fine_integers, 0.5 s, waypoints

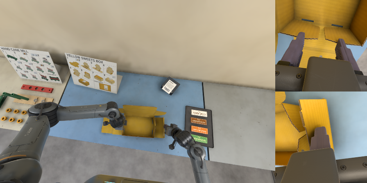R 288 -196 101, 34 26 -90, 3 -96 -26, 0. L 276 128 93, 1 -1 -100, -100 -2 -1, 63. Base. Camera 216 6 944, 36 4 -93, 10 -99 0
28772,-19585,10132,-28289,273,-4988,0,27595,12843,9331,22474,-21922,166,6297,0,0,0

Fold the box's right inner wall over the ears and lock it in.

28617,-16014,11978,-30869,-326,-5495,5010,27424,12881,8945,22476,-21924,108,6316,0,-4,0
